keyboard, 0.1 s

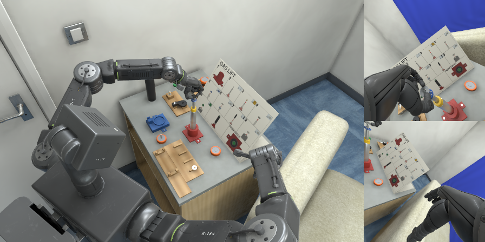R 260 819 494, 0 100 0, 56 0 83, 81, tips 13 -10 103, 18 89 104, 3 90 105, -11 90 102, -24 88 86. L 46 860 857, 7 99 -11, -88 1 -47, 9, tips 15 -23 91, 15 -53 92, 5 -37 56, -8 -35 50, -18 -34 45. Base. Camera 1865, -1 77 64, 100 1 0

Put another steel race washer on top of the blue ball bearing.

L> f3 s1 x3
